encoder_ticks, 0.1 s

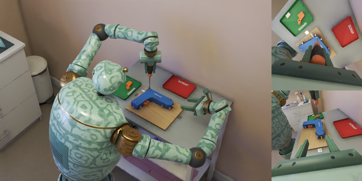R joints 84 46 -53 80 -79 105 -105, 568 -166 123, -25 88 -40, 96 27 -1, 56. L joints 139 24 -97 92 -101 116 -97, 528 88 198, 0 -1 -100, 81 -58 0, 31. Torso joints 149. Base. Camera -444 -1042 1514, 44 56 -70, 79 -61 0
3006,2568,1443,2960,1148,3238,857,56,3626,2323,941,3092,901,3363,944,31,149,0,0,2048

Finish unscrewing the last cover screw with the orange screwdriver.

3007,2568,1442,2958,1148,3239,857,57,3627,2325,932,3097,908,3351,795,0,149,0,0,2048
